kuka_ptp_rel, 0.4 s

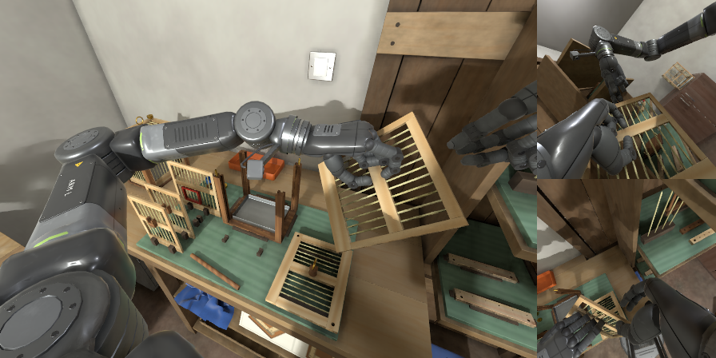R joints 120 26 -78 92 -73 93 -57, 422 6 1267, -16 66 -73, 68 -47 -57, 24, tips 15 27 124, 23 66 125, 6 66 125, -10 40 66, -21 39 60. L joints 89 68 -76 122 138 -24 -49, 410 87 1182, 31 -65 -69, -14 69 -71, 7, tips 18 -33 106, 18 -64 108, 6 -45 63, -10 -43 56, -22 -42 51. Torso joints 312. Base. Head 37 37. Camera 74 54 1416, 62 48 -62, 61 -79 -2

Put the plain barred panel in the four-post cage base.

R: PTP_REL {A1 -2.70, A2 0.13, A3 -0.21, A4 4.18, A5 -2.73, A6 -4.70, A7 0.97}
R: GRIP(24.0)
L: GRIP(0.0)
